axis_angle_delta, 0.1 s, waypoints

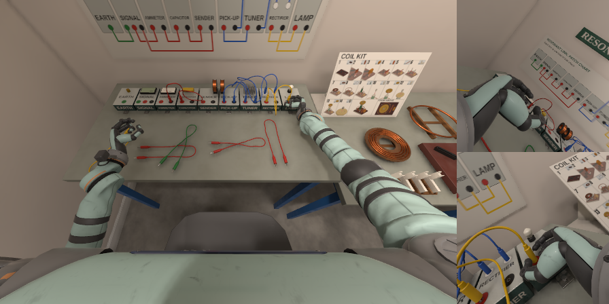R 712 -293 52, 68 68 -28, 71 -71 0, 12, tips 15 22 90, 14 57 91, 5 37 61. L 434 291 199, 76 -65 0, -65 -76 0, 11, tips 15 -23 90, 14 -57 91, 5 -37 62. Base. Head 0 55. Camera 106 0 577, 50 0 -87, 0 -100 0

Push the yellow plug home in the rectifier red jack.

right position: -1.2 -1.2 0.7; rotation: 0.73 -0.68 -0.03 0.7; gripper: 1.2; thumb: 0.0 -0.1 0.0; index: 0.0 0.0 0.0; middle: 0.0 0.0 0.1
left position: 0.0 0.0 0.0; rotation: -0.12 0.99 -0.01 0.3; gripper: 1.2; thumb: 0.0 0.1 0.0; index: -0.1 -0.1 0.0; middle: 0.0 0.0 -0.1
base: 0.0 0.0 0.0
head: 0.0 -0.1
